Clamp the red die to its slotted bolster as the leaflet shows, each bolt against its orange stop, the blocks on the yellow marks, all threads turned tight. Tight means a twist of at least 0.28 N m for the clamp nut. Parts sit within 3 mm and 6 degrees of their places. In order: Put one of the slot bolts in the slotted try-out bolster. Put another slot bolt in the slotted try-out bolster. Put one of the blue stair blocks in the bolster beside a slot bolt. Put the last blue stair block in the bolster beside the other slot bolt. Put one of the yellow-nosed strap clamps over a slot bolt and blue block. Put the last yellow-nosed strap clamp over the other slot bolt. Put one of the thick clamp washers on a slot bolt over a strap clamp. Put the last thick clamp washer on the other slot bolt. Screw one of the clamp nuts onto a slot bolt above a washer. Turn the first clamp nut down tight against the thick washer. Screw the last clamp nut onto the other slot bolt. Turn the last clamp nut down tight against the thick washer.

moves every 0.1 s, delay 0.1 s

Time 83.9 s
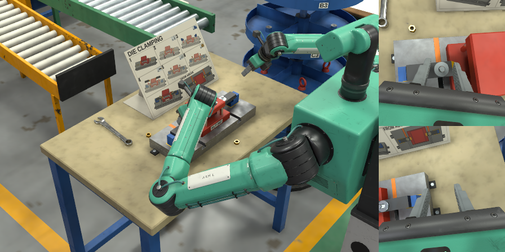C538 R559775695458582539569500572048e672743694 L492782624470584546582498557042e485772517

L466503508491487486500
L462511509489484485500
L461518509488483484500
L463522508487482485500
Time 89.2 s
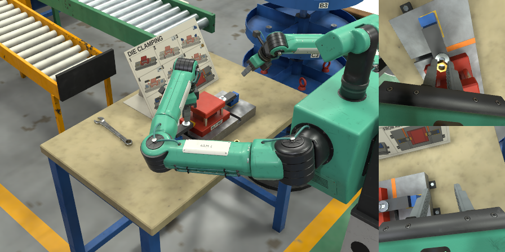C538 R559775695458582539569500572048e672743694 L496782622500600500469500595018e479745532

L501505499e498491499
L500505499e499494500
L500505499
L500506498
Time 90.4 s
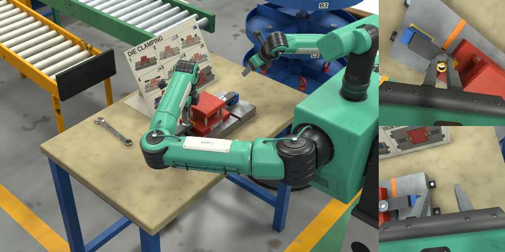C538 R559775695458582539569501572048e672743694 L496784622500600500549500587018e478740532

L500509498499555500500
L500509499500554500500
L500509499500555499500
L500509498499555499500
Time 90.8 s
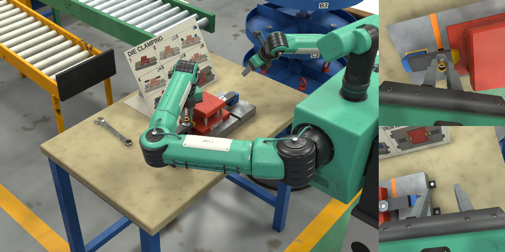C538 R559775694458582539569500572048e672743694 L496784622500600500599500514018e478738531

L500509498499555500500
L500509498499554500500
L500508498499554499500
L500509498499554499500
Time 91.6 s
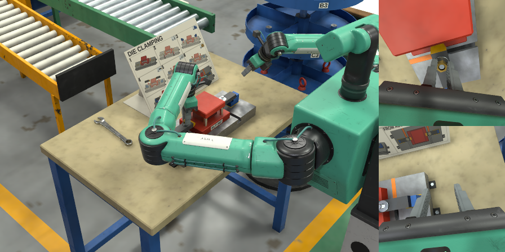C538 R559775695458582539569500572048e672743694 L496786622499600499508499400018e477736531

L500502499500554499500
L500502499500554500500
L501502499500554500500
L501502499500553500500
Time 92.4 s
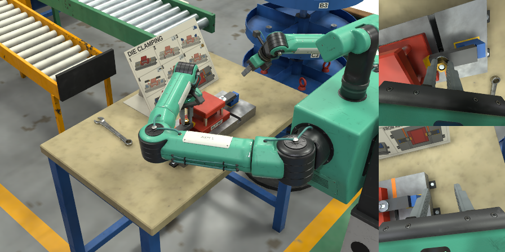C538 R559775695458582539569500572048e672743694 L496786622500600500404500470018e477734531

hold
hold
L500502499500500500511
hold
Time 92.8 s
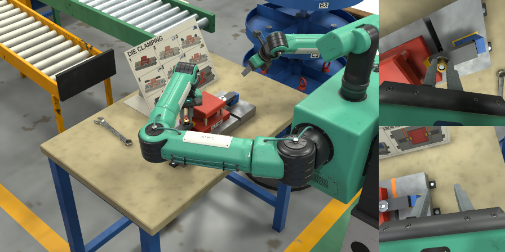C538 R559775695458582539569500572048e672743694 L496786622500600499404499474027e477734531

hold
L501499499
L501498498501487500500
L501498498501466500500
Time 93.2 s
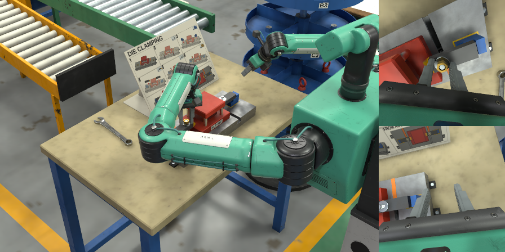C538 R559775695458582539569500572048e672743694 L496786622500600500409500459029e477734531

L500499499500451500500
L500499499500446500500
L500499499500446500500e500499500
L500499499500446500500
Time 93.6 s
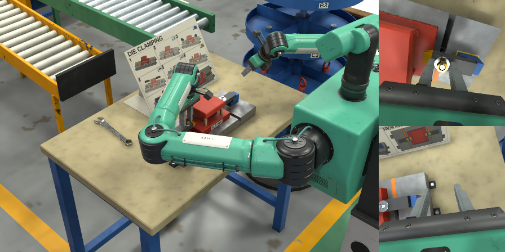C538 R559775695458582539569500572048e672743694 L496786622500600499457499410029e477735531

L500499499500446500500
L501499498501446500500
L501499498501445500500
L500499499500446500500
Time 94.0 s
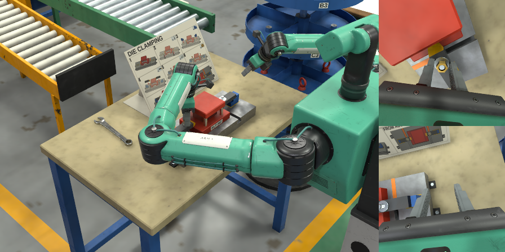C538 R559775695458582539569500572048e672743694 L496786622500600499546499411029e477736531

L500499499500446500500
L501499499500446500500
L500499498500446500500
L500499499500446500500
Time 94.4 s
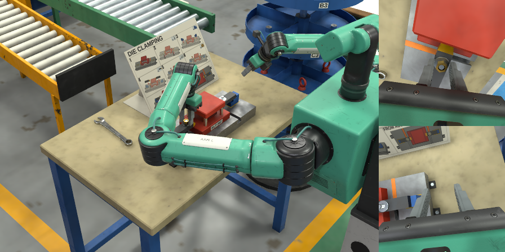C538 R559775695458582539569501572048e672743694 L496786622501600499593499464029e477738531

L500499499500446501500
L501499499500446501500
L501499499500445500500
L500499498501446500500
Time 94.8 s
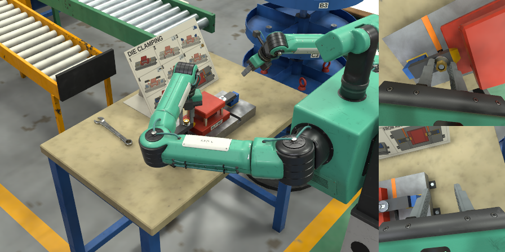C538 R559775695458582539569501572048e672743694 L496786622501600500585500553029e478739531

L500499498500446500500
L500500498500446500500
L500499499500445500500
L500499499500445500500
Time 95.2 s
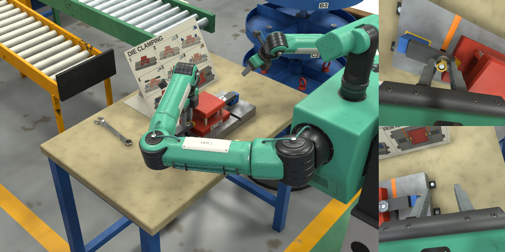C538 R559775695458582539569500572048e672743694 L496786622501600500518500598029e478741531

L501499499500445500500
L501499499500446500500
L500499499500449500500
L500499499500456500500
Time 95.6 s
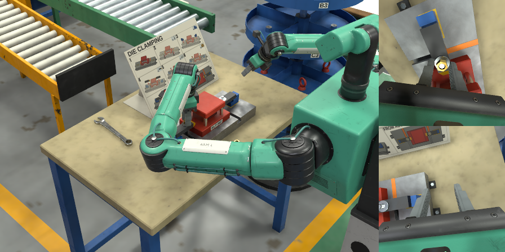C538 R559775695458582539569500572048e672743694 L496786622500600500444500583029e478744531

L500499499500469500500
L501499499500486500500
hold
hold
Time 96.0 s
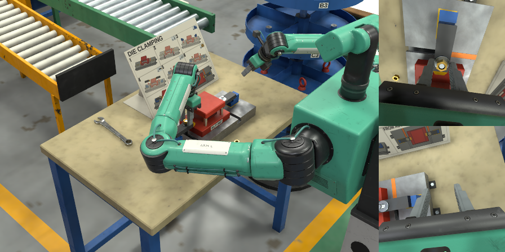C538 R559775695458582539569500572048e672743694 L496786622500600500428500570029e479745532

L500500498500501500471
hold
hold
hold
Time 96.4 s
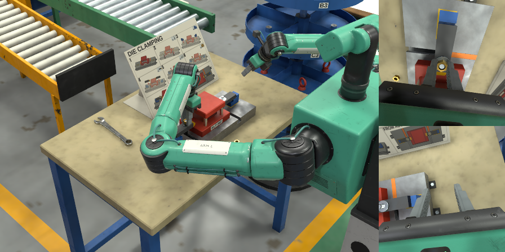C538 R559775695458582539569500572048e672743694 L496786622500600500429500570018e479745531

L500499499500512500500
L500499499500534500500
L500499499500549500500
L500499499501553500500
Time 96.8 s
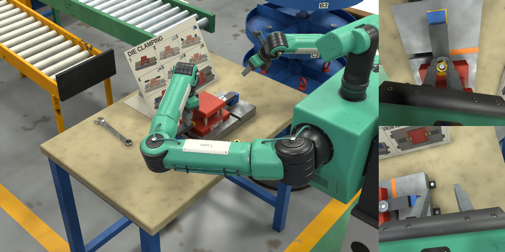C538 R559775695458582539569500572048e672743694 L496786622501600499466501594018e478743532

L500499499501554500500
L500499499501554501500
L500499499501554501500
L500499499500555500500
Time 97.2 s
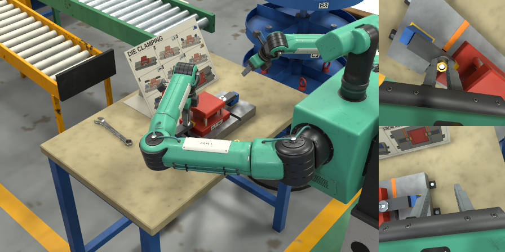C538 R559775695458582539569500572048e672743694 L496786622500600500555500584018e478741531

L500499499500554500500
L500499499501554500500
L501499499501555500500
L501499499501554500500
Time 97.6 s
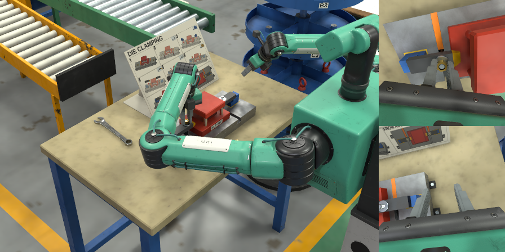C538 R559775695458582539569500572048e672743694 L496786622500600499596500527018e478739531

L501499499500554500500
L500499499500554500500
L500499499500554499500
L501499499500554499500
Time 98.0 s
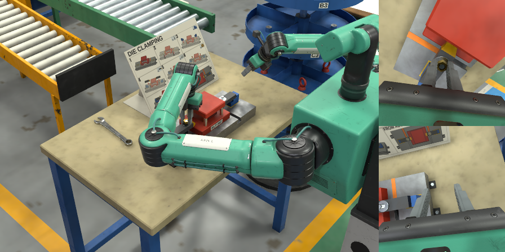C538 R559775695458582539569500572048e672743694 L496786622500600499585500448018e477738531

L501499499500554500500
L501499499500555500500
L501499499500554499500
L501499499500554499500
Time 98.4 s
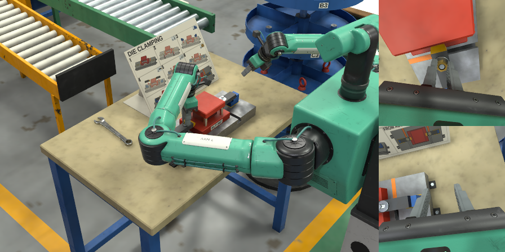C538 R559775695458582539569500572048e672743694 L496786622500600499520499402018e477736531

L500499499500555499500
L500499499500555499500
L501499499500554500500
L501499499500554500500
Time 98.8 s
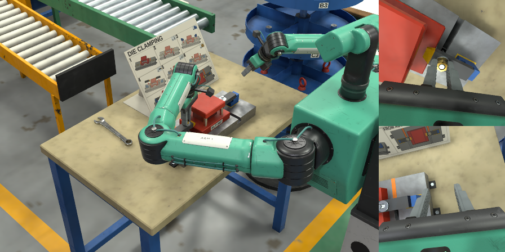C538 R559775695458582539569500572048e672743694 L496786622499600499433499426018e477735531

L501499499500550500500
L500499499500544500500
L500499498500531500500
L500499498500514500500
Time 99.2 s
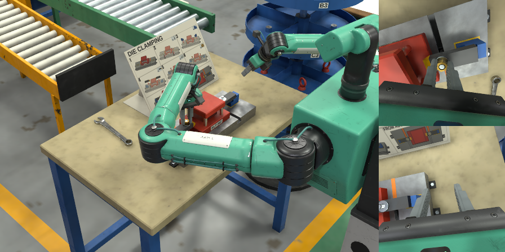C538 R559775695458582539569500572048e672743694 L496786622500600499404499470018e477734531

hold
L500499499500500500500
hold
L500499499500500500511
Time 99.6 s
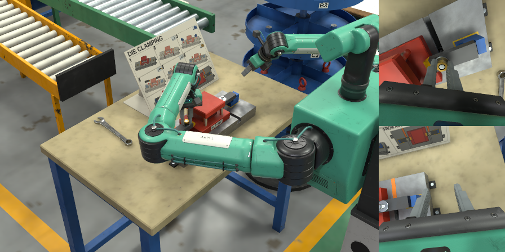C538 R559775695458582539569500572048e672743694 L496786622500600499404500473018e477734531

hold
hold
hold
L501499498500488500500
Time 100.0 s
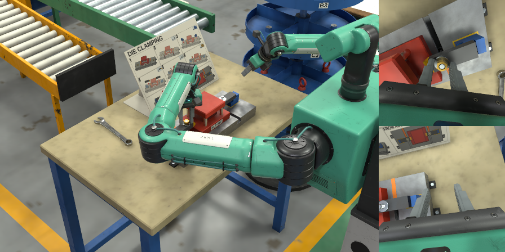C538 R559775695458582539569500572048e672743694 L496786622500600499404500471029e477734531

L501499498500466500500
L500499499501451500500e500500500
L500500499501446500500
L500499498500445500500
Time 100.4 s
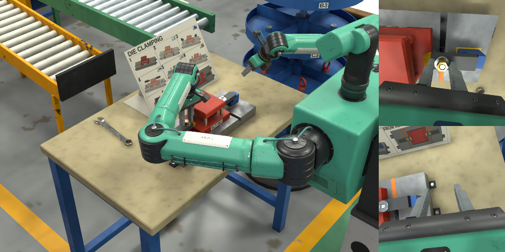C538 R559775695458582539569500572048e672743694 L496786622500600500439500421029e477734531

L501499498500445500500
L501499499500446500500
L500499499500446500500
L500499499500445500500
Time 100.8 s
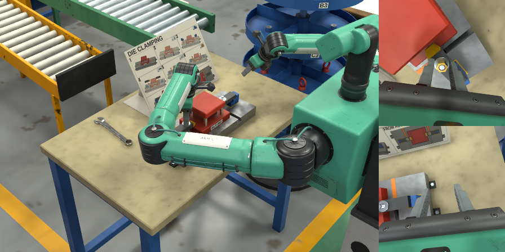C538 R559775695458582539569500572048e672743694 L496786622500600499517499401029e477736531

L500499499500446500500
L500499499500447500500
L501499498501446500500
L501500498501445501500
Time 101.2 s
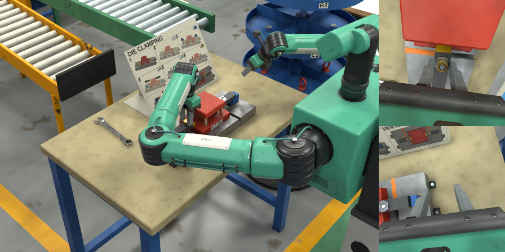C538 R559775695458582539569501572048e672743694 L496786622500600500589499455029e477738531

L500499499500446501500
L500499499500446500500
L500499499500446500500
L500499499500446500500
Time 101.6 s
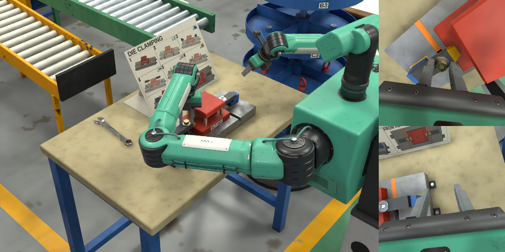C538 R559775695458582539569500572048e672743694 L496786622500600499597500525029e478739531

L501499499500446500500
L501500498500446500500
L500499498500446500500
L500499499500446500500
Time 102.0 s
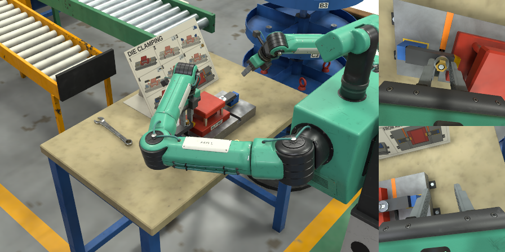C538 R559775695458582539569500572048e672743694 L496786622501600500548500588029e478742531

L500499499500446501500
L500500499500445501500
L500499499501446500500
L500499499500450500500e501502501
